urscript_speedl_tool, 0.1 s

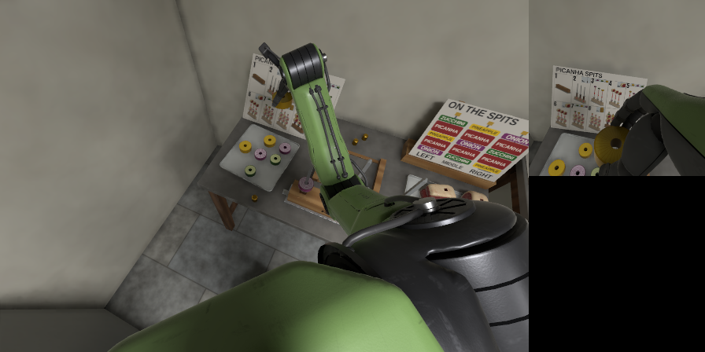R 52 461 521, -37 91 17, 61 9 79, 49, tips 15 15 124, 24 78 126, 6 79 125, -10 43 56. Base. Camera 893, 0 87 49, 100 0 0

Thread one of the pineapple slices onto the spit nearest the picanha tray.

speedl(in_tool([-0.009, 0.010, 0.000, 0.00, 0.00, 0.00]), a=5)
rq_move(165)
set_thumb([0.000, 0.000, 0.000])
set_index([0.000, 0.000, 0.000])
set_middle([0.000, 0.000, 0.000])
set_ring([0.000, 0.000, 0.000])
set_base([-0.054, 0.001, -0.38])
